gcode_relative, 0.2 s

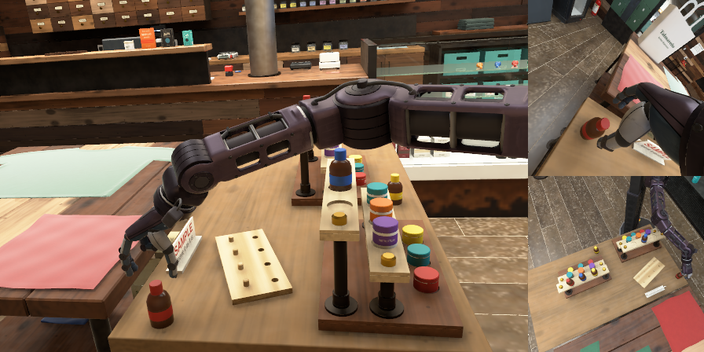R 497 -623 105, 0 0 -100, 67 -74 0, 62, tips 12 2 104, 20 77 105, 5 76 106, -8 33 55, -18 33 50. Base. Camera 648 8 477, -48 -81 -34, -84 54 -7

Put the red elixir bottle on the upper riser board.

G91 G1 X-0.1 Y-0.3 Z-10.9 A0.0 B0.0 C0.0 S54.6
M100 (thumb) -0.1 5.1 0.0
M100 (index) 0.1 -2.5 0.3
M100 (middle) 0.0 -1.8 -1.0
